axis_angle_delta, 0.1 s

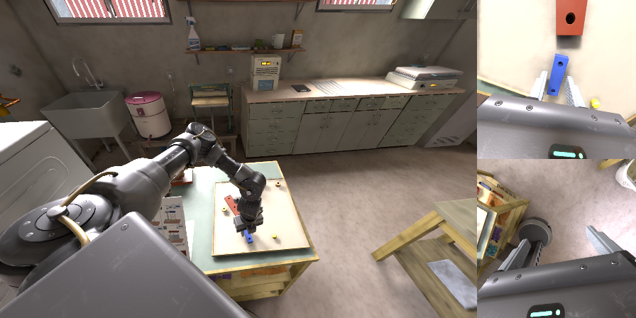R 450 -468 1202, 0 0 -100, 0 -100 0, 110. L 411 205 831, 0 0 -100, 81 -59 0, 35. Base. Head 35 41. Camera 119 48 1545, 61 43 -66, 57 -82 0

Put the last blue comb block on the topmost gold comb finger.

right position: 0.0 0.0 0.0
left position: 0.0 0.0 -0.9; rotation: -0.36 -0.92 0.16 0.1
base: 0.0 0.0 0.0
